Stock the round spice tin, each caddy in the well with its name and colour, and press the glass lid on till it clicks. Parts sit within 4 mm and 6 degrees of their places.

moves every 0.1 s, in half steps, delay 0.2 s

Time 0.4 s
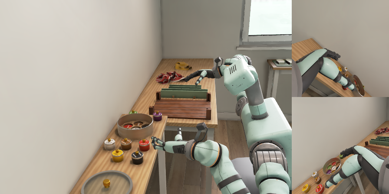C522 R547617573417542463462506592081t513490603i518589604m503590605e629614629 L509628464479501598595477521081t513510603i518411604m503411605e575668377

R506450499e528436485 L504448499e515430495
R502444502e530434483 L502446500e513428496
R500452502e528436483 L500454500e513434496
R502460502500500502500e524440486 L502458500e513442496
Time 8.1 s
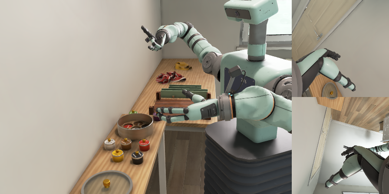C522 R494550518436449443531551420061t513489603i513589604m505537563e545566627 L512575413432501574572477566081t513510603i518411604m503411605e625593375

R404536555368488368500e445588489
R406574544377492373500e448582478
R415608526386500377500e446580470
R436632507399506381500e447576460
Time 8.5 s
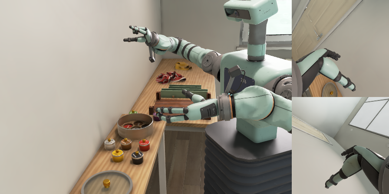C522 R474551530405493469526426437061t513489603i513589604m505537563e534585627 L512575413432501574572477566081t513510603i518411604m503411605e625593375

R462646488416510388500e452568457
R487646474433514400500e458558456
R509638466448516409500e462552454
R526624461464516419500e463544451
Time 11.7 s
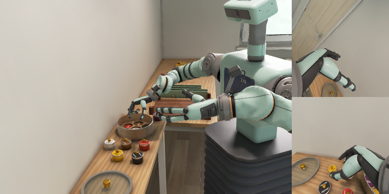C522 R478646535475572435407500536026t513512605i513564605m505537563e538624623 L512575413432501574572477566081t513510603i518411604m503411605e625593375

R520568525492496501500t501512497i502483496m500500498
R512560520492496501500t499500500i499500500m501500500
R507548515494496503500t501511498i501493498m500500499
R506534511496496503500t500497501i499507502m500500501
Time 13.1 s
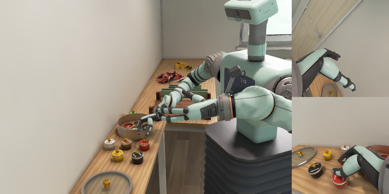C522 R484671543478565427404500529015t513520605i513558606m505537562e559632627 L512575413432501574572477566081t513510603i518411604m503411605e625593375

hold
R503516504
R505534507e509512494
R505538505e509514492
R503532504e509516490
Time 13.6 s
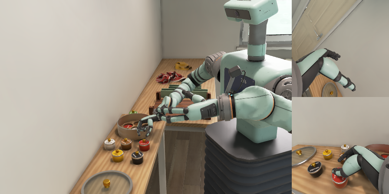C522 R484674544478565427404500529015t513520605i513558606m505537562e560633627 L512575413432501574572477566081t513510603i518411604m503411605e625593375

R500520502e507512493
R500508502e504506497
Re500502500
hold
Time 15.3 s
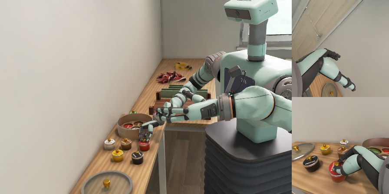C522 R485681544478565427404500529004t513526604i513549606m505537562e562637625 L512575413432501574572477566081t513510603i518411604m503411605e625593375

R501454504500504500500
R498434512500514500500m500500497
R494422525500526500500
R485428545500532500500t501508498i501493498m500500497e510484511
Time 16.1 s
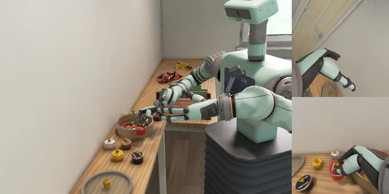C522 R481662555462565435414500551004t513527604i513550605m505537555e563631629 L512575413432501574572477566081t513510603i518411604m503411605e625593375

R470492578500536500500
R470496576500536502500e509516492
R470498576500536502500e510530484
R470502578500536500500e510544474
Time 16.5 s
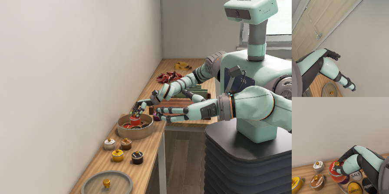C522 R473659572446565447430500571004t513527604i513549605m505538553e566631630 L512575413432501574572477566081t513510603i518411604m503411605e625593375

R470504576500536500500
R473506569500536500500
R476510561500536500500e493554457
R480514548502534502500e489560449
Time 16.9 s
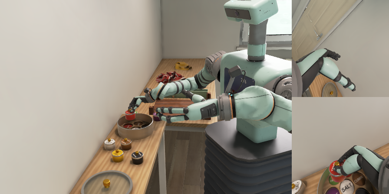C522 R466659589434565463451500587004t513527604i513550605m505538553e568637626 L512575413432501574572477566081t513510603i518411604m503411605e625593375

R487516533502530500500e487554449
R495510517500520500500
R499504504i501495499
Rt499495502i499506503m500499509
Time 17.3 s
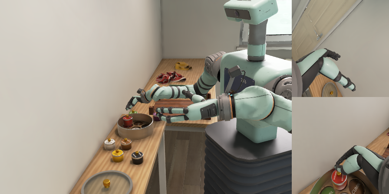C522 R462662600427565480474500597000t513534602i514543603m505538553e566648617 L512575413432501574572477566081t513510603i518411604m503411605e625593375

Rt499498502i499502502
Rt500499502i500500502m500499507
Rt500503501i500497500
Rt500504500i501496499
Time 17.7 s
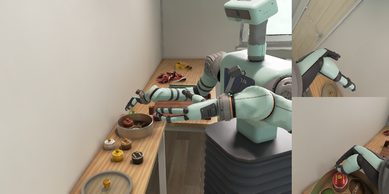C522 R461663601426565483477500597000t513531604i514546605m505537560e565650615 L512575413432501574572477566081t513510603i518411604m503411605e625593375

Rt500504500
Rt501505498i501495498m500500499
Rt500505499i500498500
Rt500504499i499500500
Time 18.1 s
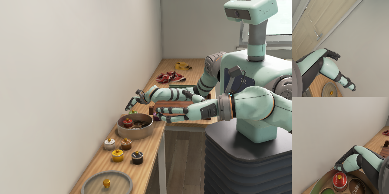C522 R461663601426565483477500597000t513532605i515541605m505536562e565650615 L512575413432501574572477566081t513510603i518411604m503411605e625593375

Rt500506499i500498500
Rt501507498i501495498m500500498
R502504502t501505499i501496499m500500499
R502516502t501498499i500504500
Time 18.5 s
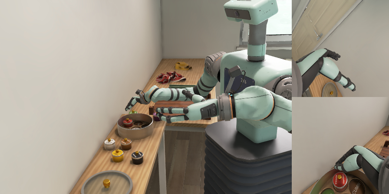C522 R461663601426565483477500597000t512534605i514543605m505536561e565650615 L512575413432501574572477566081t513510603i518411604m503411605e625593375

R502526500t501490499i499514501m500500502e511518480
R502530500t500487499i498516500e512524474
R502532500m500500502
R502532502
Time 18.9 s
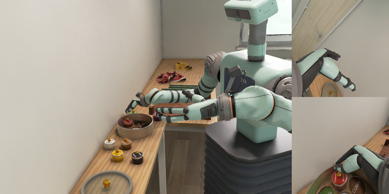C522 R461668601426565483477500597001t513529604i514549606m505536561e566652613 L512575413432501574572477566081t513510603i518411604m503411605e625593375

R502528502
R502526500
R502520500
R500514502
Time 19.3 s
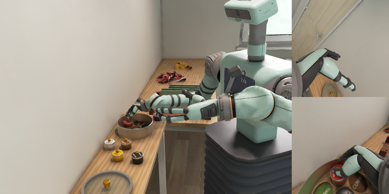C522 R461675601426565483477500597014t512520604i513558605m505536562e568654610 L512575413432501574572477566081t513510603i518411604m503411605e625593375

R500512502
R502508500
R502504500
hold
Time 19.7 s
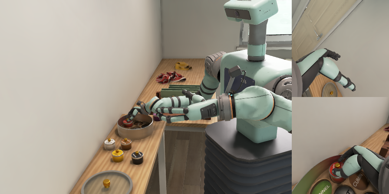C522 R461679601426565483477500597015t512520604i513558605m505536562e569655609 L512575413432501574572477566081t513510603i518411604m503411605e625593375

hold
R504498501t500501500i500498500
Rt500504500i500496500e501496506
Ri500496500
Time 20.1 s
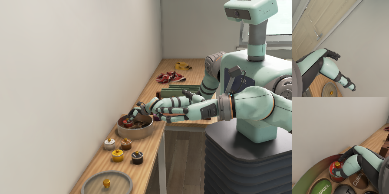C522 R461680601426565483477500597015t512520604i513558605m505536562e569655609 L512575413432501574572477566081t513510603i518411604m503411605e625593375

R502498500t500504500i500495500
Rt500503500i500495500
Rt500503500i501494500
Rt500503500i501494500
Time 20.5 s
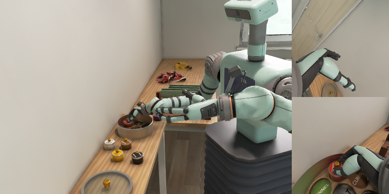C522 R462680601426565483477500597008t513524604i513553606m505536562e569655610 L512575413432501574572477566081t513510603i518411604m503411605e625593375

Rt500501501i500499500
Rt500503499i501496498
Rt500507498i501492497m500500498
R500490502t501510497i502488496m500500497
R502482502i501489496
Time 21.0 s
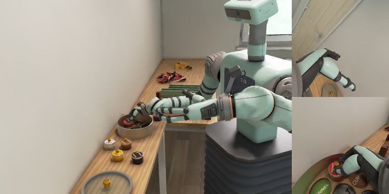C522 R462680601426565483477500597005t513526605i513550605m505536562e569655610 L512575413432501574572477566081t513510603i518411604m503411605e625593375

R502476500t500507498i501493498m500500497
R502476500t500505499i501495499
R502482502t501506498m500500497
Rt501507498i501493498
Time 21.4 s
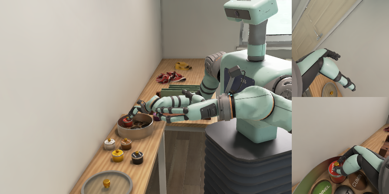C522 R462677601426565483477500597004t513526604i513549605m505537559e569655610 L512575413432501574572477566081t513510603i518411604m503411605e625593375

Rt501508498i501491497m500500497
Rt501509497i501490496
R502500500t501511497i502488496m500500498
R500508500t502512497m500501498
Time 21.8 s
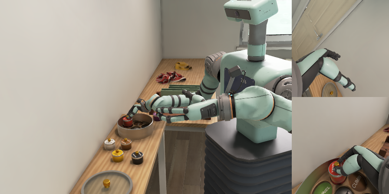C522 R462675601426565483477500597004t513526604i513549606m506537556e569654610 L512575413432501574572477566081t513510603i518411604m503411605e625593375

R500518500t502512496i502489496
R500518502e500500502
R502514502e501498504
R502508500
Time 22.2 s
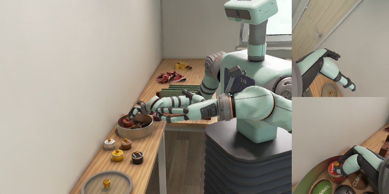C522 R462679601426565483477500597004t513527604i513549606m506538554e569655609 L512575413432501574572477566081t513510603i518411604m503411605e625593375

hold
hold
hold
R500498502t500509498i501491497
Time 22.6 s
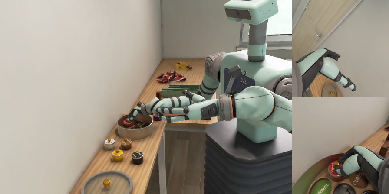C522 R462680601426565483477500597004t513526604i514549606m506538553e569655610 L512575413432501574572477566081t513510603i518411604m503411605e625593375

Rt500503499i500497499
Rt500499500i500501500
Rt500499500i500502500
R502496502t500499500i500502500
R502490500t500498500i500503500
R502472498500498500500t500494500i500507500m500500501
R502454489500494500500i500507500m500499504
R509454458502486498500t499497500i499505500m500500504e495492507
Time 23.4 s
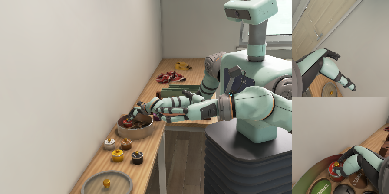C522 R462679601426565483477500597009t513524604i513552606m506538553e569655610 L512575413432501574572477566081t513510603i518411604m503411605e625593375

R516464424504478497500t499500500m500500505e494498501
R519474406503474495500m500500505e493504493
R520482399503472495500m500499503e488508488
R519490397503470495500m500500503e486508486
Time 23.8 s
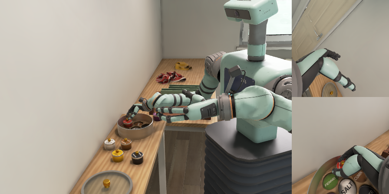C522 R464671589430567475465499594016t513520604i513558606m506537559e568654611 L512575413432501574572477566081t513510603i518411604m503411605e625593375

R519494397503468495500e481508485
R519494397503468495500e477508484
R519496395503468495500e472508480
R519498395503468495500e470508477
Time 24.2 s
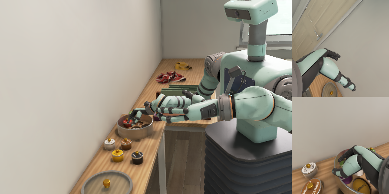C522 R468669565440570462445497583015t512520604i513558606m506537562e565656607 L512575413432501574572477566081t513510603i518411604m503411605e625593375

R519498395503466493500e467508473
R517500398503468493500e464508469
R518502400503468495500e464508467
R517506410503470495500e465506471
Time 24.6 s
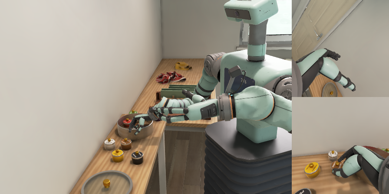C522 R473669541453574452426498568015t512520604i513558606m506537562e558658602 L512575413432501574572477566081t513510603i518411604m503411605e625593375

R513508423503472495500e468502477
R510514441501472496500e472494489
R508518460501476496500e478490502
R505510481502486498500
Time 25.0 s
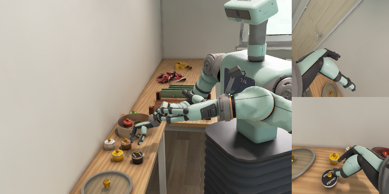C522 R476671522467577445413499550015t512520604i513558606m506537562e551660595 L512575413432501574572477566081t513510603i518411604m503411605e625593375

hold
hold
hold
hold
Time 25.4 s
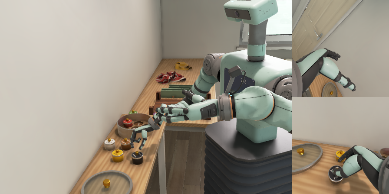C522 R477674518473578444409499542015t512520604i513558606m506537562e548658595 L512575413432501574572477566081t513510603i518411604m503411605e625593375

R502512502
R502524502
R500524502498500498500
R501520504
R503514504
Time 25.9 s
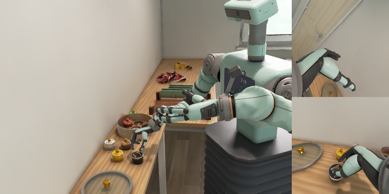C522 R477677518473578444409499542015t512520604i513558606m506537562e549659595 L512575413432501574572477566081t513510603i518411604m503411605e625593375

R502506502
R500502502
hold
hold
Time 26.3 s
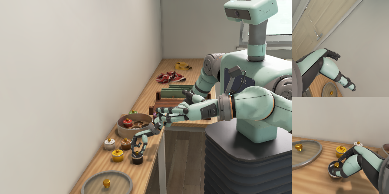C522 R477680518474578443409501542015t512520604i513558606m506537562e550659595 L512575413432501574572477566081t513510603i518411604m503411605e625593375

hold
R502498500t500504500i500494500
hold
Rt500504500i500494500
Rt500504500i501493500
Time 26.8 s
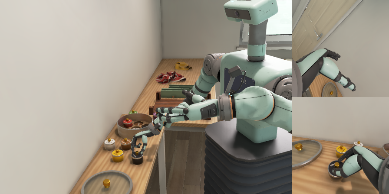C522 R477681518474578443409501542012t513522604i513556606m506537562e550659595 L512575413432501574572477566081t513510603i518411604m503411605e625593375

Ri501494500
Rt500504500i501493499
Rt500502499i500495498
Rt501507498i501492497m500500498
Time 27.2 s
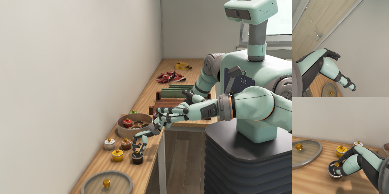C522 R477681518474578443409501542006t513525605i513550606m506537562e550659595 L512575413432501574572477566081t513510603i518411604m503411605e625593375

Rt501512496i502488495m500500497
R502494502t501513496
R502476502i502488496m500500497
R501454504e488494502
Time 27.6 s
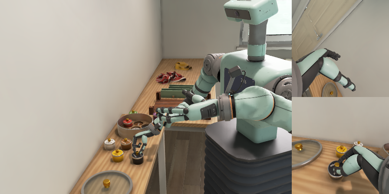C522 R477681518474578443409501542004t513525604i513548605m506537560e550659595 L512575413432501574572477566081t513510603i518411604m503411605e625593375

R503436516500504502500m500500497e487492504
R505426532500506500500
R509432555500508500500
R513444577500510500500m500500498
